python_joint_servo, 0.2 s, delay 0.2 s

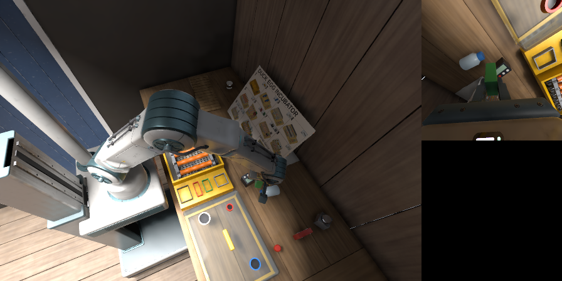R joints 40 36 16 106 12 38 -93, 541 -177 125, 16 23 -96, -84 54 -1, 23. Torso joints 545. Base. Camera 234 -402 881, 21 51 -83, 92 -38 0
arm.servo_j([0.693, 0.627, 0.282, 1.844, 0.201, 0.658, -1.621])
arm.gripper.move(0.023)
torso.move(0.545)
base.move(0.000, 0.000, 0.000)

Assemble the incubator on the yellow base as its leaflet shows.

arm.servo_j([0.877, 0.444, 0.430, 2.147, 0.192, 0.671, -1.957])
arm.gripper.move(0.013)
